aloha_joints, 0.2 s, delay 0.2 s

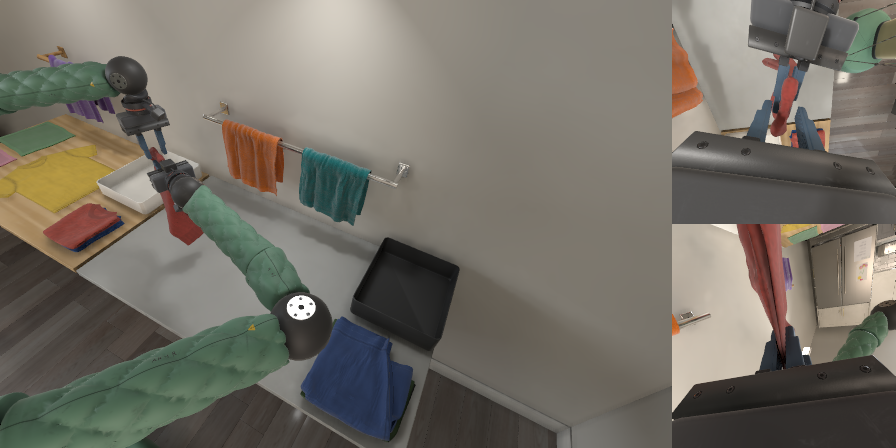R joints 87 39 -92 110 -132 3 -142, 791 101 425, 34 94 -9, -94 34 0, 7. L joints 98 36 -81 97 -79 99 -46, 788 96 469, -4 -8 -100, -94 34 1, 33. Torso joints 738. Base. Camera 288 -693 1011, 66 26 -70, 45 -89 9
[1.706, 0.624, -1.421, 1.699, -1.370, 1.722, -0.809, 0.30, 1.513, 0.681, -1.606, 1.926, -2.311, 0.046, -2.476, 0.06, 0.738, 0.000, 0.000, 0.000]

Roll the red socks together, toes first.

[1.716, 0.645, -1.385, 1.675, -1.322, 1.740, -0.839, 0.38, 1.512, 0.681, -1.606, 1.926, -2.311, 0.046, -2.476, 0.03, 0.738, 0.000, 0.000, 0.000]
